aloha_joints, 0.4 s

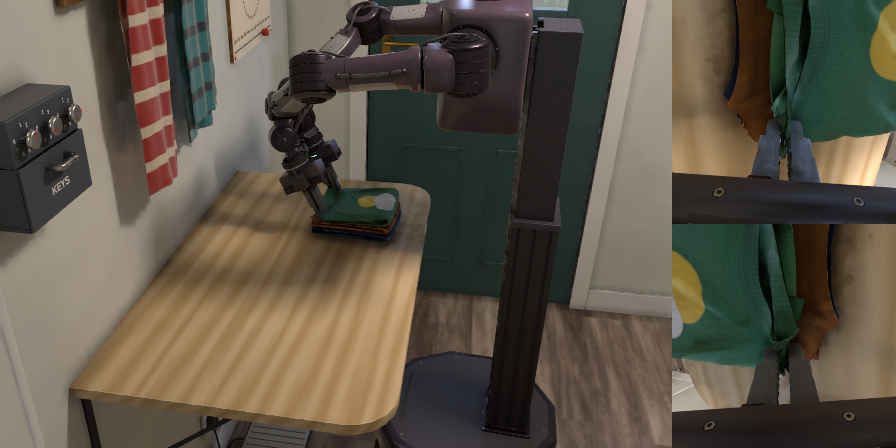R joints 85 12 -118 73 -73 27 60, 413 -75 65, -45 0 -90, 90 0 -45, 8. L joints 86 9 -119 72 -73 28 61, 413 65 65, -45 1 -89, -89 0 45, 6. Torso joints 817. Base. Camera -3 1570 861, 21 -85 -47, -97 -24 0
[1.495, 0.163, -2.074, 1.249, -1.281, 0.490, 1.058, 0.05, 1.492, 0.202, -2.063, 1.271, -1.282, 0.475, 1.051, 0.07, 0.817, 0.000, 0.000, 0.000]

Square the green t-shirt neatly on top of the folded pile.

[1.494, 0.150, -2.075, 1.223, -1.276, 0.493, 1.047, 0.06, 1.495, 0.199, -2.068, 1.257, -1.281, 0.471, 1.043, 0.06, 0.817, 0.000, 0.000, 0.000]
